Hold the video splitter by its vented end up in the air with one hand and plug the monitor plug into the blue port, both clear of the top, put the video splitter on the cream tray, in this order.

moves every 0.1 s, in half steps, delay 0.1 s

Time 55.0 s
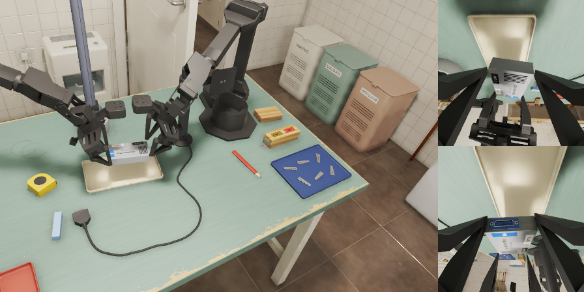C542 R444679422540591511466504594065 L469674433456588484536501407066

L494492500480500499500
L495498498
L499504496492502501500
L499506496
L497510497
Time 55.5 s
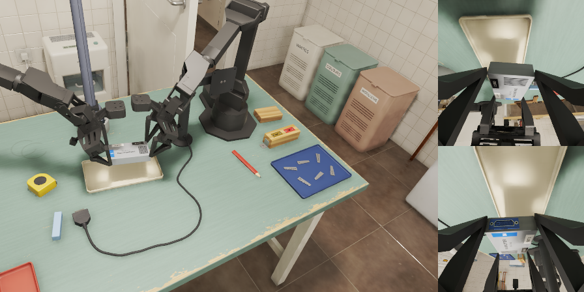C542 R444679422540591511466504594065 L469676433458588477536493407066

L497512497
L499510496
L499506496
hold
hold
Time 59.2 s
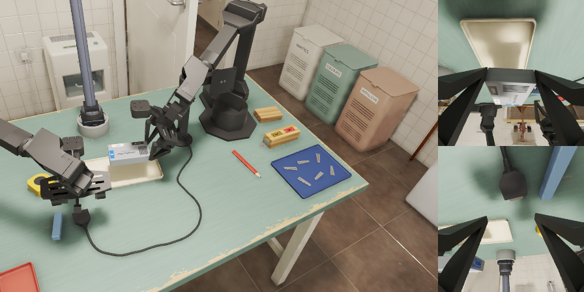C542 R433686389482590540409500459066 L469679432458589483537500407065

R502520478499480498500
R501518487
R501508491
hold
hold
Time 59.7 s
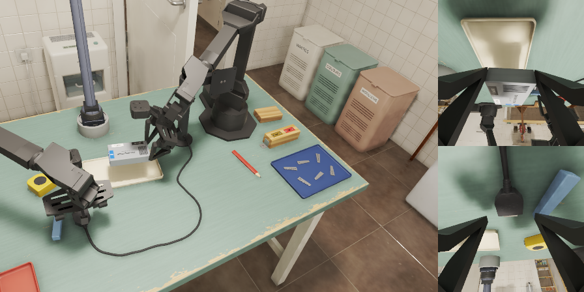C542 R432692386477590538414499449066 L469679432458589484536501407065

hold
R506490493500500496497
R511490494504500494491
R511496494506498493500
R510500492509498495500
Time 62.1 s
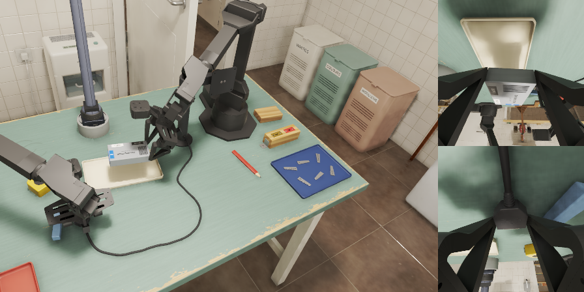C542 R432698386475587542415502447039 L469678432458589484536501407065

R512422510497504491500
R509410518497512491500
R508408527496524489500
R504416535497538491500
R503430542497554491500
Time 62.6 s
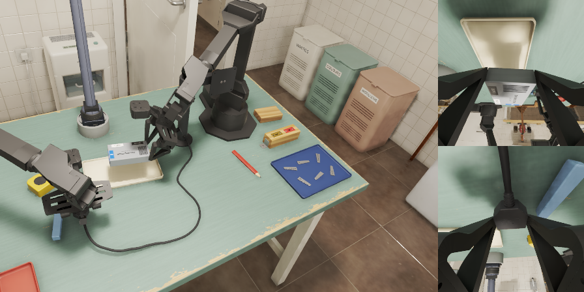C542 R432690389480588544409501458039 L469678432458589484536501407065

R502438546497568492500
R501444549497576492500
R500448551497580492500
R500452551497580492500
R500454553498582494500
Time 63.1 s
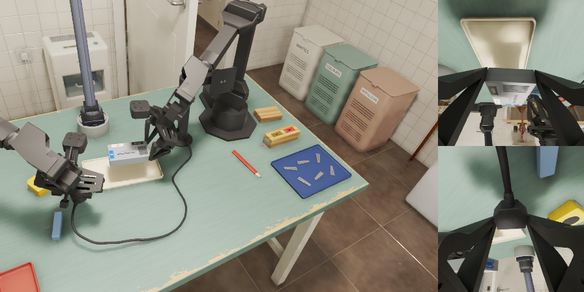C542 R431685397503589546400499509039 L469678432458589484537501407065

R502454551498582494500
R501454549498582494500
R500456545498580494500
R500456545496580495500
R500456545499580496500
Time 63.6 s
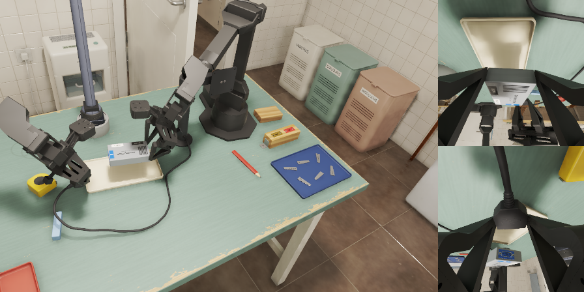C542 R430682406525590536422497563039 L469678432458589484537501407065

R500454545498578494500
R508456544498570494500
R517460541498560494500
R530466534498542494500
R540472528498528494500
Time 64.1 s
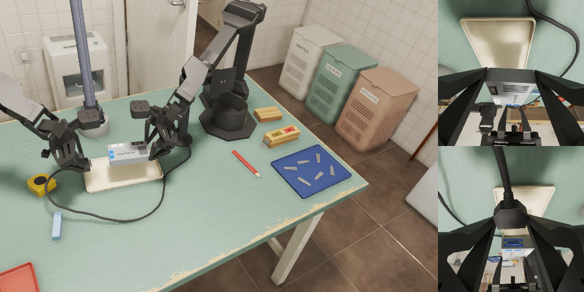C542 R431679414537591520461495592039 L469678432458589484537501407065

R541472519
R540476511
R530480506
R522480502500502494500
hold
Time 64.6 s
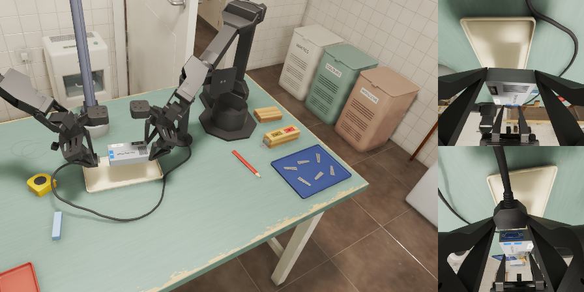C542 R435678416538591517467496594039 L469678432458589484537501407065

hold
R517478506502500493500
R522478509501500491500
R530476512502500489500
R535476515502500489500
R536474517502500489500
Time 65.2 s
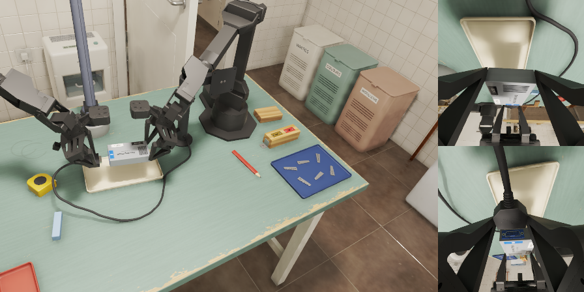C542 R437678417539590517468496594039 L469678432458589484537501407065

R532476516
hold
R521478509
hold
hold
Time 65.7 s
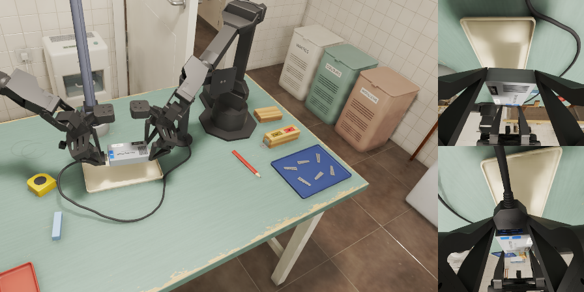C542 R439678419541589518467496594039 L469678432458589484537501407065

R512478498
R512478491
R511478490
R512478487
hold
hold
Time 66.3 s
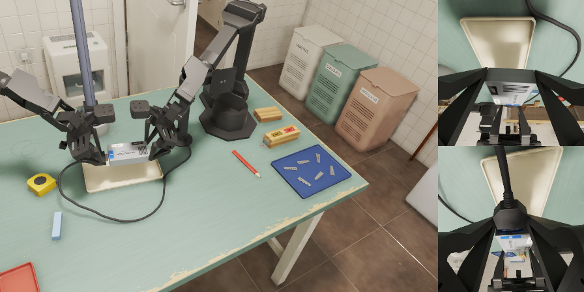C542 R439678418541589518467496594039 L469678432458589484537501407065

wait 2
R514478497
R513478501500500494500
R517478505
R517478506
R520478508
R520478508
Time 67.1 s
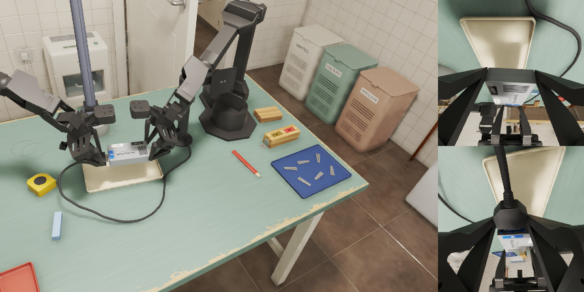C542 R440678418541589518467496594039 L469678432458589484537501407065

R520478508
R521476509
L492482490
hold
R519474510
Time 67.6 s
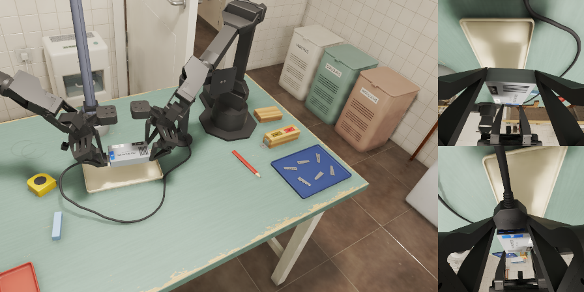C542 R441678418540590518467496594039 L469678432458589484537501407065

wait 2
R517470511500498489500 L488480492
R518466513501498487500 L485476495494500507500
R522462520503496484500 L477474496494502507500
R525460527504496482500 L470470498493502509500
R532456535505496479500 L461468499491504510500
R538452544505496479500 L454464502492504512500
R540450549504496477500 L446462505490506514500
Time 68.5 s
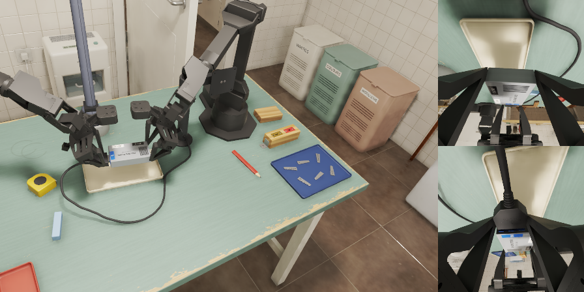C542 R442678418542589519466496594039 L469678432458589484537501407065

R542446557506494476500 L441458507
R544444561 L436456507489508517500
R541444564 L435456509
hold
R539446560 L439456508
R533452550504494482500 L452462503490506512500
R525460533501496487500 L468468499493504509500
R517468517501498491500 L481474494494502507500
R510476505500500494500 L493478492493500505500
R509478501499500496500 L497478491494500502500
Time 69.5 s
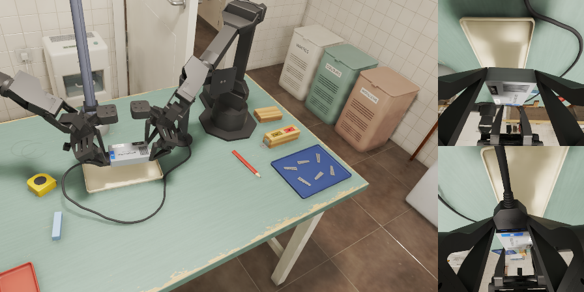C542 R442678418543588519467496594039 L469678432458589484537501407065

hold
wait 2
R515470512501498491500 L488478492493500505500
R519464523 L479476495494502507500
R523458534502496489500 L468472499493502509500
R529452545503496486500 L458470501492504512500
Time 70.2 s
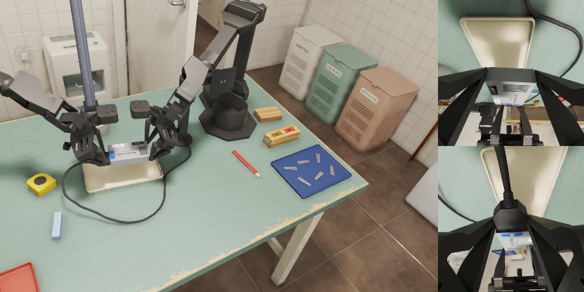C542 R442678418542589519467496594039 L469678432458589484537501407065

R537446553504494482500 L448466504490506512500
R541440559505492479500 L441462507490506514500
R544436567 L437458508488508515500
R548434572506492476500 L433456510489508517500
L431456510
R548434572
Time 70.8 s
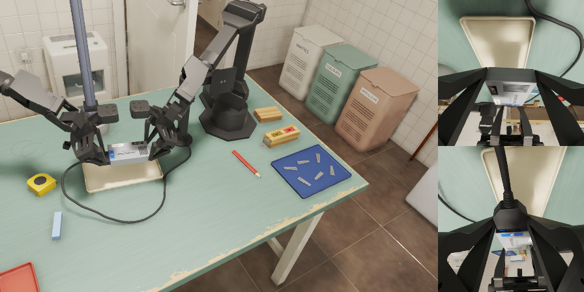C542 R442677418542589519467496594039 L469678432458589484537501407065

hold
R547438570 L433456510
R539446554506494481500 L448462504490506514500
R530458536503496486500 L466468500493504509500
R520468518500498489500 L482474496494502507500
R511476502500498494500 L495480491495500504500
R510478498 L497480491
R510478498500500494500
hold
L498480490
R509478497
R505478492499500496500
R502478489499502496500 L500480489494498502500
R501478487
R502478489
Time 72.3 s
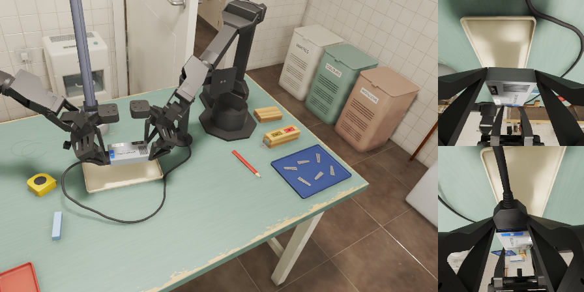C542 R442677419541589519466496594039 L469678432457589484537501407065

R504474494500502494500 L498480490494500502500
R508472499 L495480493
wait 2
R507490508 L499490496
R510508515501502497500 L503502503496502501500
R515526524503504497500 L510520509
R521542533503504497500 L516536515498504501500
R521554535502504495500 L517548517
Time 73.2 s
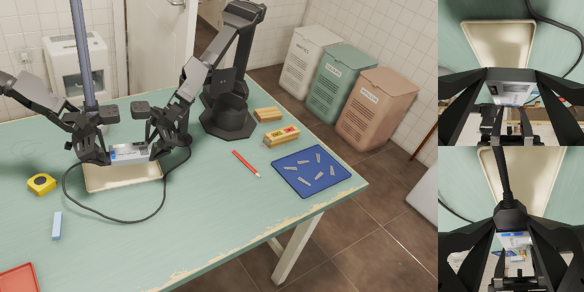C542 R443679420542589518467496594039 L469680433458589484536500407065

R521560533 L517554517498502501500
R517558528 L512554510
R512552521500500496500 L508548504496500501500
R507540514 L501538497
R504528511 L500528494
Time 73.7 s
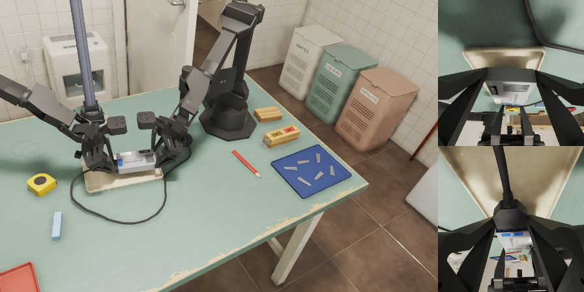C542 R446693424543588518469495595039 L473693437459590486533501406065

R502516512 L497516492
R502506512 L497508492
hold
hold
hold
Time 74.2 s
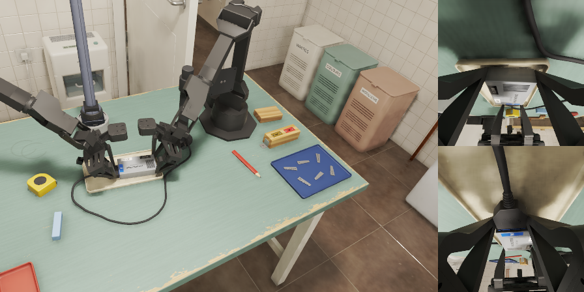C542 R446697424544588518469496595039 L473697437458590485533500406065

R502494512501498497511 L497494492498498501510
hold
hold
hold
hold
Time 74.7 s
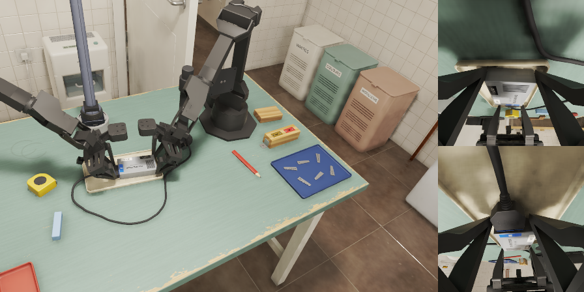C542 R446697425543588518469495595050 L473697437459590486534500406066

hold
R513470501500500494500 L500486494
R519450495498502490500 L502476495
R520438490 L505462490495498504500
R521422488500502487505 L505442483491498505500
R516400486 L505424483
R511384483500502487508 L505408485
R502368482 L507394489
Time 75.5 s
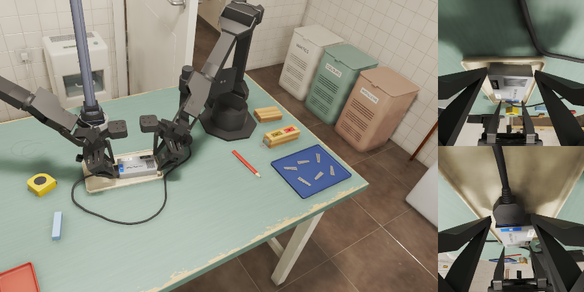C542 R446692424543588518469496595059 L475691438459590485534500406066

R496360484500502487504 L508390493
R498368488 L507398495
R500386489 L504412494
R505414492 L502436493
hold
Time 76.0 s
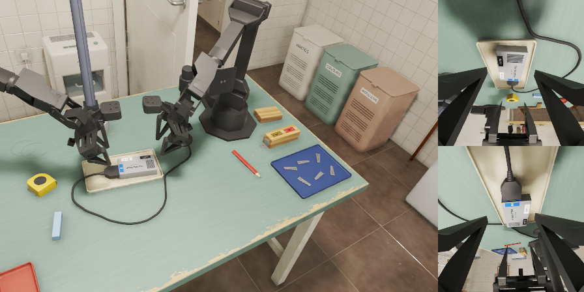C542 R443676422544588518469496595066 L476676439458590485534500406066

hold
hold
R512452493
hold
hold
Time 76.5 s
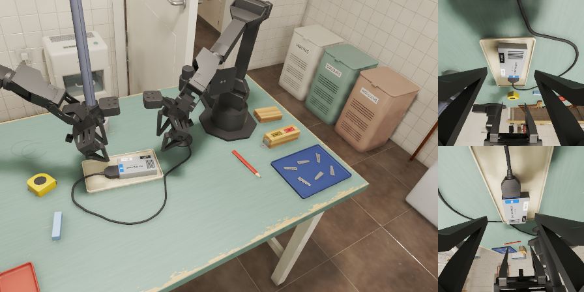C542 R443675422544588518469496595066 L476675439459590485533500406066

hold
hold
hold
hold
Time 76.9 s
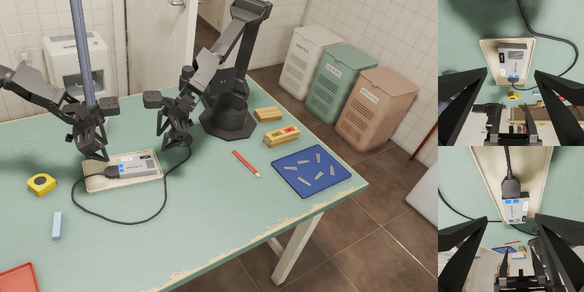C542 R443675422544588518469496595066 L476675439459590485533500406066

hold
hold
hold
hold
R512454493
done
